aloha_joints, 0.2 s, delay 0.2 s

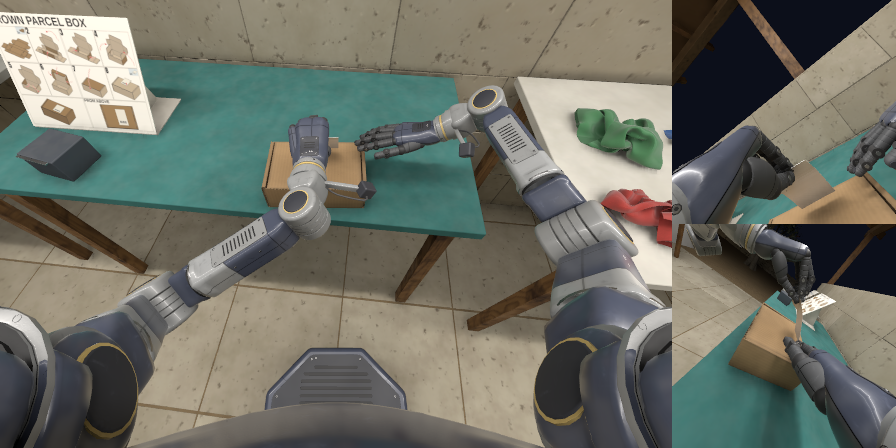R joints 33 66 -64 47 106 -76 -75, 605 -148 852, 1 26 -97, 21 94 26, 30, tips 56 104 74, 27 144 97, 4 153 102, -18 144 97, -40 123 85. L joints 26 36 -78 104 139 65 -109, 579 30 963, 77 -4 -63, -63 -4 -77, 0, tips 16 -40 124, 21 -50 125, 4 -52 123, -12 -47 121, -28 -49 109. Torso joints 521. Base. Head 0 58. Camera 103 -1 1367, 53 0 -85, 0 -100 0
[0.452, 0.634, -1.360, 1.818, 2.430, 1.130, -1.896, 0.00, 0.016, -0.040, 0.124, 0.021, -0.050, 0.125, 0.004, -0.052, 0.123, -0.012, -0.047, 0.121, -0.028, -0.049, 0.109, 0.573, 1.147, -1.124, 0.822, 1.845, -1.326, -1.307, 0.31, 0.056, 0.104, 0.074, 0.027, 0.144, 0.097, 0.004, 0.153, 0.102, -0.018, 0.144, 0.097, -0.040, 0.123, 0.085, 0.521, 0.000, 0.000, 0.000, 0.000, 1.011]

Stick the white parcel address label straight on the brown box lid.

[0.549, 0.630, -1.447, 1.831, 2.393, 1.034, -1.900, 0.00, 0.017, -0.053, 0.119, 0.020, -0.047, 0.123, 0.005, -0.048, 0.121, -0.012, -0.047, 0.120, -0.028, -0.049, 0.109, 0.574, 1.147, -1.124, 0.822, 1.845, -1.326, -1.307, 0.31, 0.056, 0.104, 0.075, 0.027, 0.143, 0.098, 0.004, 0.153, 0.102, -0.018, 0.144, 0.098, -0.040, 0.123, 0.085, 0.520, 0.000, 0.000, 0.000, -0.002, 1.010]
